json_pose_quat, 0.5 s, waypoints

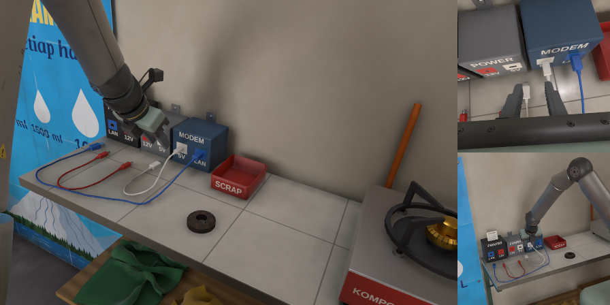R 603 229 86, 57 -5 -82, -8 -100 0, 33. Camera 22 -224 464, 80 36 -48, 45 -89 8
{"arm": {"position": [0.603, 0.229, 0.086], "rotation": [0.011, 0.953, -0.041, 0.299], "gripper": 0.033}}

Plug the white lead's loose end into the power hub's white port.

{"arm": {"position": [0.598, 0.250, 0.072], "rotation": [0.011, 0.953, -0.042, 0.300]}}
